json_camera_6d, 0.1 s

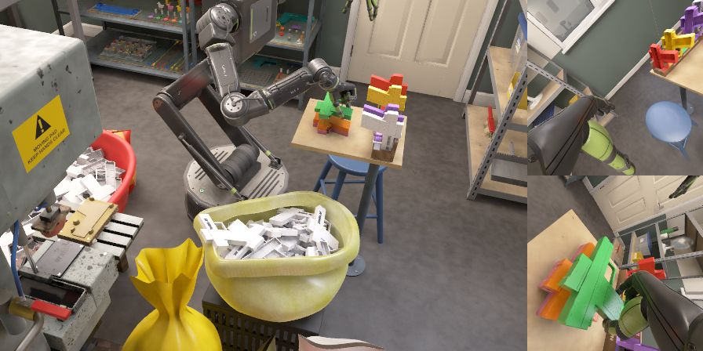R 290 -227 1657, 37 84 40, 50 -54 68, 28, tips 15 17 124, 14 76 125, 6 45 63, -10 41 57, -22 41 51. L 384 -654 1891, -5 76 65, -88 -34 34, 96, tips 15 12 123, 21 -106 124, 4 -106 125, -13 -107 122, -28 -104 102. Base. Camera 975, 4 -76 -65
{"right": {"position": [0.290, -0.227, 1.657], "rotation": [-0.787, 0.051, 0.615, 0.497, -0.539, 0.680], "gripper": 0.028, "thumb": [0.015, 0.017, 0.124], "index": [0.014, 0.076, 0.125], "middle": [0.006, 0.045, 0.063], "ring": [-0.010, 0.041, 0.057], "little": [-0.022, 0.041, 0.051]}, "left": {"position": [0.384, -0.654, 1.891], "rotation": [-0.481, 0.553, -0.681, -0.876, -0.343, 0.340], "gripper": 0.096, "thumb": [0.015, 0.012, 0.123], "index": [0.021, -0.106, 0.124], "middle": [0.004, -0.106, 0.125], "ring": [-0.013, -0.107, 0.122], "little": [-0.028, -0.104, 0.102]}, "base": [0.000, 0.000, 0.000]}

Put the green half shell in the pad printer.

{"right": {"position": [0.289, -0.226, 1.656], "rotation": [-0.787, 0.051, 0.615, 0.497, -0.539, 0.680], "gripper": 0.013, "thumb": [0.016, 0.039, 0.120], "index": [0.017, 0.055, 0.121], "middle": [0.006, 0.045, 0.063], "ring": [-0.010, 0.042, 0.056], "little": [-0.021, 0.041, 0.051]}, "left": {"position": [0.384, -0.654, 1.891], "rotation": [-0.481, 0.554, -0.680, -0.876, -0.343, 0.340], "gripper": 0.096, "thumb": [0.015, 0.012, 0.123], "index": [0.021, -0.106, 0.124], "middle": [0.004, -0.106, 0.125], "ring": [-0.013, -0.107, 0.122], "little": [-0.028, -0.104, 0.102]}, "base": [0.000, 0.000, 0.000]}
